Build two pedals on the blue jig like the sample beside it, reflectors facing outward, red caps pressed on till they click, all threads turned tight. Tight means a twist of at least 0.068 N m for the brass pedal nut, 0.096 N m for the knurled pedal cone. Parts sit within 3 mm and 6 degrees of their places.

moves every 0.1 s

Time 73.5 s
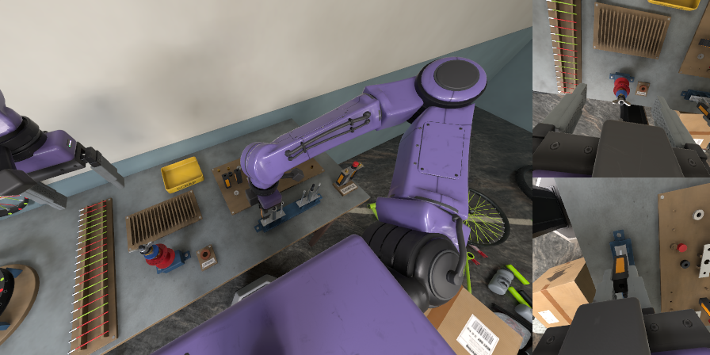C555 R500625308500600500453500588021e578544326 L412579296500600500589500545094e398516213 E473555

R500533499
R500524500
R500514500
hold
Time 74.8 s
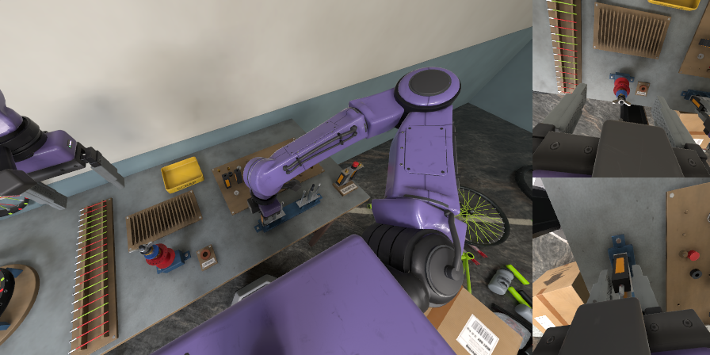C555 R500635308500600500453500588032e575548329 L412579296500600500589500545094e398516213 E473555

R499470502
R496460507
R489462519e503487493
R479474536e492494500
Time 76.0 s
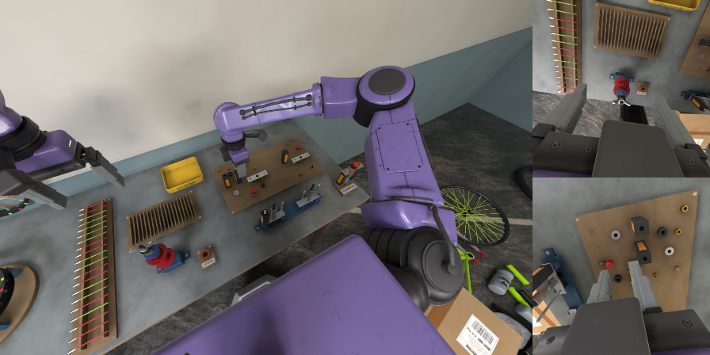C555 R477626348500600499454501589032e556550332 L412579296500600500589500545094e398516213 E473555

R485520526
R493518513
R497513505
hold
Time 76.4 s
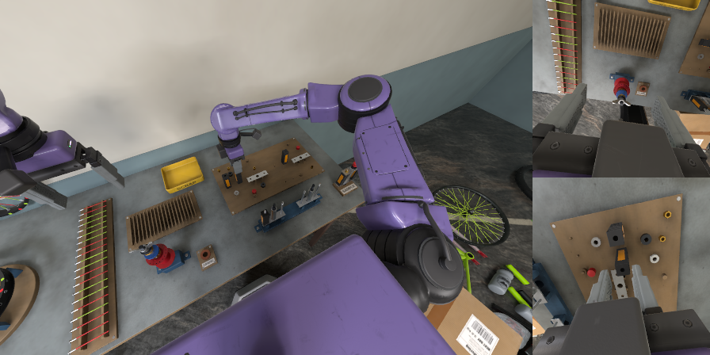C555 R473632354500600499454501589032e551554334 L412579296500600500589500545094e398516213 E473555

hold
hold
hold
hold
R501506501
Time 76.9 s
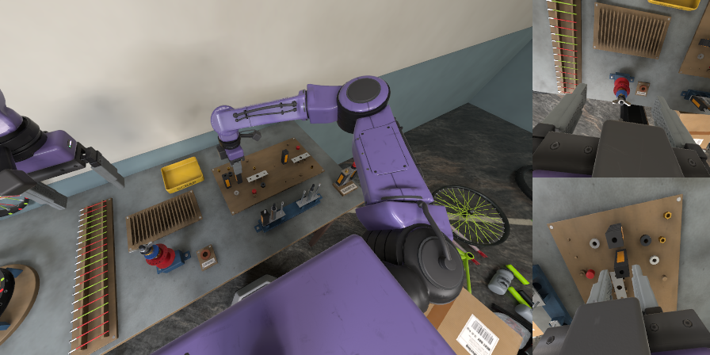C555 R473633354500600500454500589032e551554334 L412579296500600500589500545094e398516213 E473555

R501512501500499500500
R501519501
R501521500
R501519500
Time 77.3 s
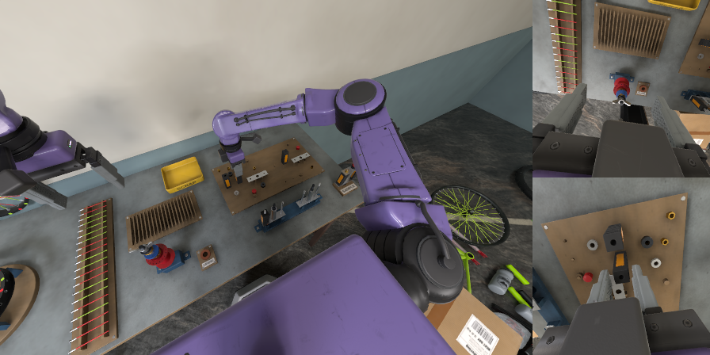C555 R473637354500600499453500588032e550556334 L412579296500600500589500545094e398516213 E473555

R500515500
Re499509502
hold
R500501500
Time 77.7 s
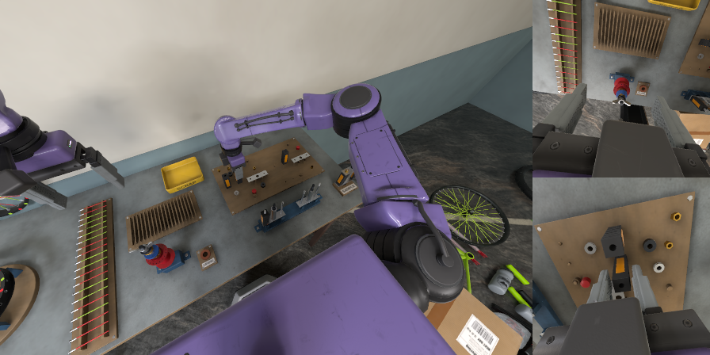C555 R473641354500600499453500588032e550559335 L412579296500600500589500545094e398516213 E473555

hold
hold
hold
R500500500500500500481
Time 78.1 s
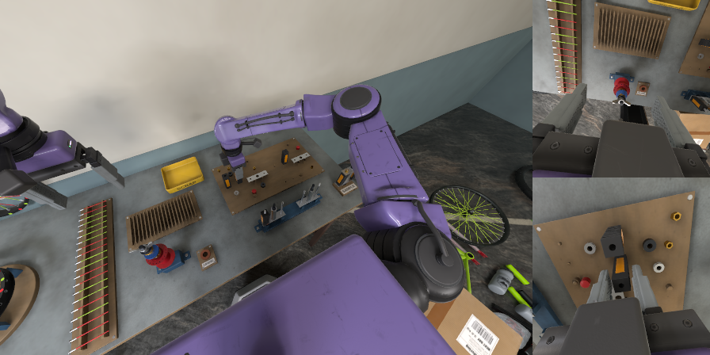C555 R473641354500600500453500588031e550559335 L412580296500600500589500545094e398516214 E473555

hold
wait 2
R500494500
R501484500500500500490
R506471495
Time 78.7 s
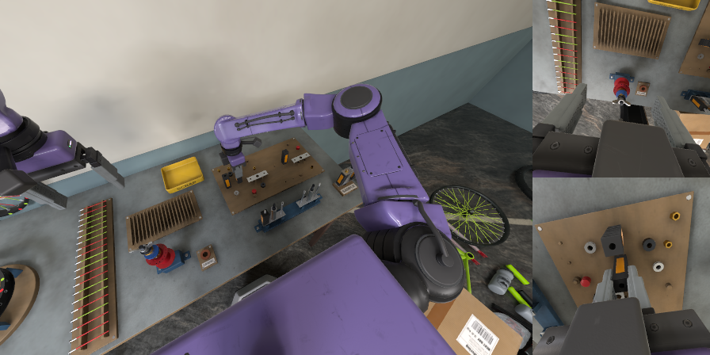C555 R473640354500600500453500588021e551558334 L412580296500600500589500545094e398516213 E473555

R515459485
R527455474
R539458463e547474489
R547463456e554479486
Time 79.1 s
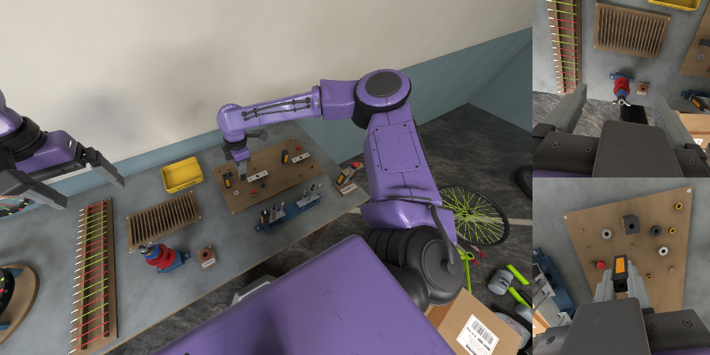C555 R480627348499600500453499588021e560550332 L412580296500600500589500545094e399516214 E473555

R551467452e556484483
R552469451e557486479
R552469450e557490476
R551470450e556495474
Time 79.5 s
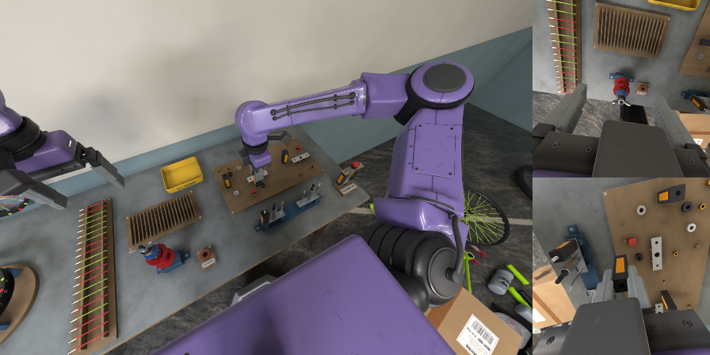C555 R494618335499600500453499588021e579545326 L412579296500600500589500545094e398516213 E473555

R550471450e554501472
R545478455
R537489464
R526500475
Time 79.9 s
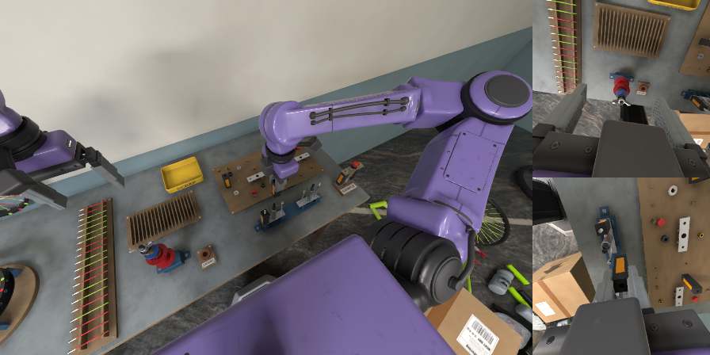C555 R510609319499600500453499588021e594546318 L412579296500600500589500545094e398516214 E473555

R514506486
R506508494
hold
hold
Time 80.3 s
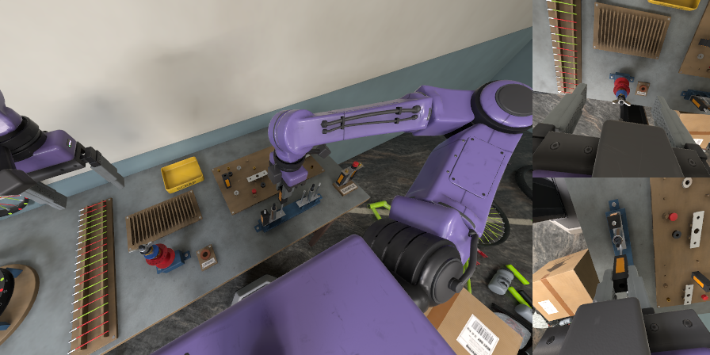C555 R514611315500600499453500588021e598548316 L412579296500600500589500545094e398516213 E473555

hold
hold
R501502500
R501504500500499500500
R501506500
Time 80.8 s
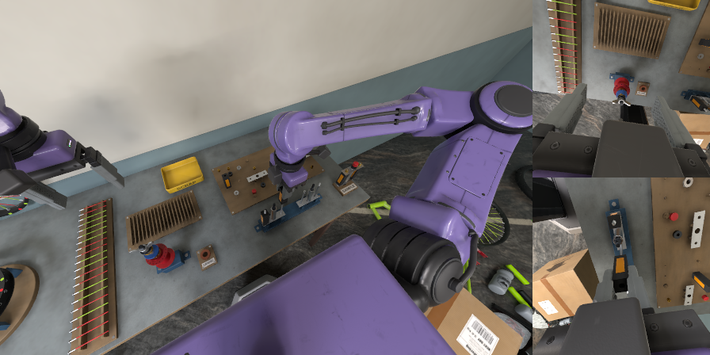C555 R514611315500600500453500588021e598548316 L412579296500600500589500545094e398516213 E473555

R501508500
hold
R500504500
hold
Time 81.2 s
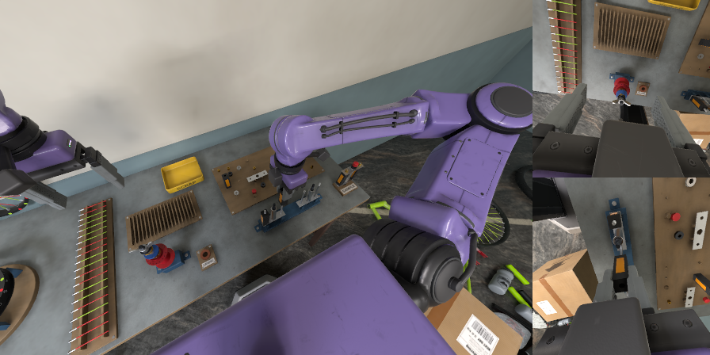C555 R515613315500600500452500588021e598549316 L412579296500600500589500545094e398516213 E473555

hold
hold
R500510499
R500520499
